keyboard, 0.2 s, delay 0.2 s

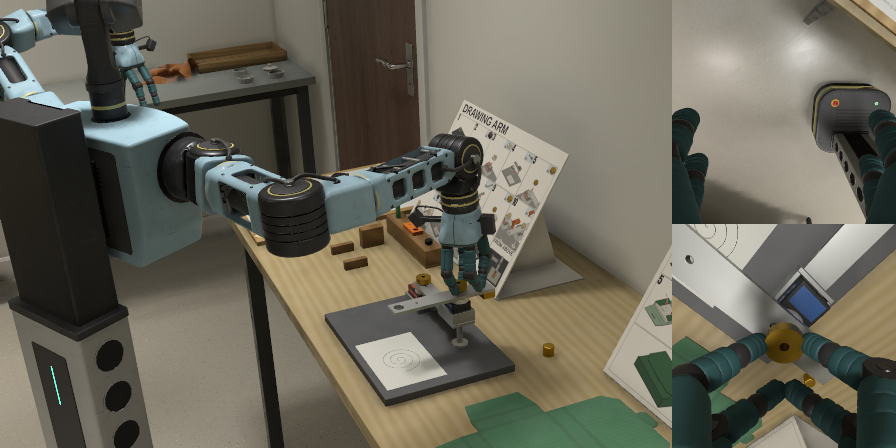R 166 694 1296, 8 100 -5, 45 1 89, 20, tips 19 -17 131, 19 18 131, -19 7 127, -19 -6 127. L -526 540 2043, 0 100 0, 77 0 -64, 112, tips 19 66 131, 19 -66 131, -19 -66 131, -19 66 131. Base. Camera 830, -3 40 91, 100 8 0

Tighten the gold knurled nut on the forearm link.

R> a7 s3 e24 x15 thumb 0 -1 0 index 0 1 1 middle 0 1 0
